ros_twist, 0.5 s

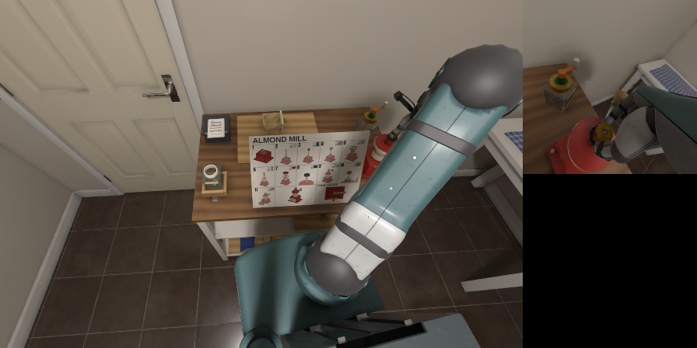R 463 -442 1074, 14 23 -96, 33 -93 -17, 19, tips 13 23 124, 17 69 125, 6 45 63. Base. Head -12 58. Camera 7 159 1702, 51 -10 -85, -20 -98 0

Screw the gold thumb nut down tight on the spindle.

twist: {linear: {x: 0.000, y: -0.001, z: 0.057}, angular: {x: 0.00, y: 0.00, z: 0.00}}
gripper: {position: 0.020}
thumb: {thumb_x: 0.001, thumb_y: -0.005, thumb_z: 0.000}
index: {index_x: -0.004, index_y: 0.005, index_z: 0.000}
middle: {middle_x: 0.000, middle_y: -0.001, middle_z: 0.022}
cmd_vel: {linear: {x: 0.000, y: 0.000}, angular: {z: 0.000}}
head: {pan: 0.00, tilt: 0.00}
